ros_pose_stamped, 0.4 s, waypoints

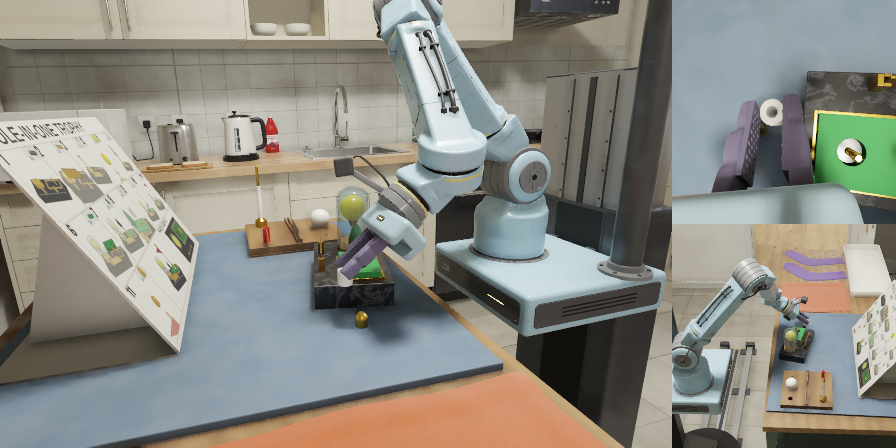R 520 263 81, 77 0 -64, -1 -100 0, 18. Base. Camera 669 757 279, -26 -93 -27, -96 28 -4
pose: {position: {x: 0.5196, y: 0.2631, z: 0.0813}, orientation: {x: -0.906, y: 0.003, z: -0.423, w: 0.000}}
gripper: {position: 0.0182}
base: {forward: 0.0000, left: 0.0000, turn_left: 0.000}

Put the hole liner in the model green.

pose: {position: {x: 0.4845, y: 0.2151, z: 0.1112}, orientation: {x: -0.907, y: 0.006, z: -0.422, w: -0.001}}
gripper: {position: 0.0086}
